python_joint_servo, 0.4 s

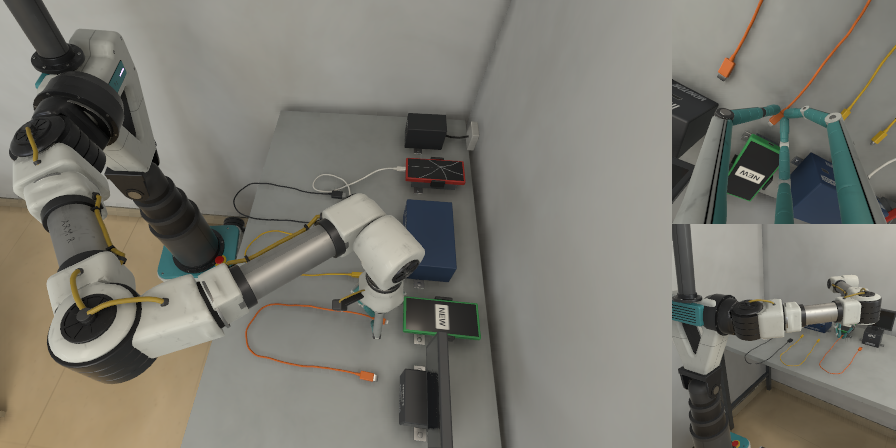R joints 105 62 -100 95 94 -87 -52, 615 -426 45, -2 0 -100, 10 99 0, 7, tips 0 -13 199, 2 5 199, -9 6 198. Torso joints 252. Base. Camera 553 -659 781, -1 54 -84, 100 -3 -3
arm.servo_j([1.831, 1.087, -1.748, 1.656, 1.634, -1.520, -0.907])
arm.gripper.move(0.007)
arm.move_thumb(0.000, -0.013, 0.199)
arm.move_index(0.002, 0.005, 0.199)
arm.move_middle(-0.009, 0.006, 0.198)
torso.move(0.252)
base.move(0.000, 0.000, 0.000)

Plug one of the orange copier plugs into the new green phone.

arm.servo_j([1.848, 1.017, -1.763, 1.573, 1.674, -1.536, -1.125])
arm.gripper.move(0.000)
arm.move_thumb(0.000, -0.004, 0.196)
arm.move_index(-0.004, -0.002, 0.196)
arm.move_middle(-0.005, 0.002, 0.197)
